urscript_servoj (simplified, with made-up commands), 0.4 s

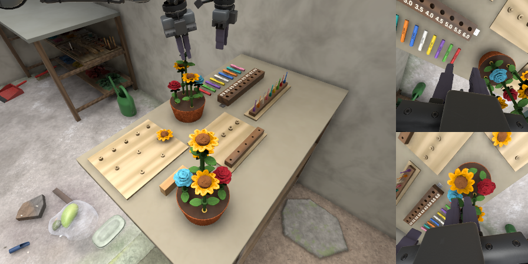R joints 6 26 -95 117 5 -83 95, 64 25 275, 7 14 -99, -9 -98 -15, 9. L joints 3 54 -112 125 42 -67 112, -19 189 252, 0 0 -100, 75 -66 0, 30. Torso joints 782. Base. Camera 723 -150 601, -67 22 -71, 32 95 -2
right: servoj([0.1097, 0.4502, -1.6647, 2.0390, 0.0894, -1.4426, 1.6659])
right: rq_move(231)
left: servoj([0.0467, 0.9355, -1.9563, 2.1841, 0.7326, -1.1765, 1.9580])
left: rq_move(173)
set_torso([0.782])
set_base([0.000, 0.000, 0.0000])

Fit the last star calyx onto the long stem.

right: servoj([0.1081, 0.4481, -1.6638, 2.0271, 0.0897, -1.4329, 1.6649])
right: rq_move(190)
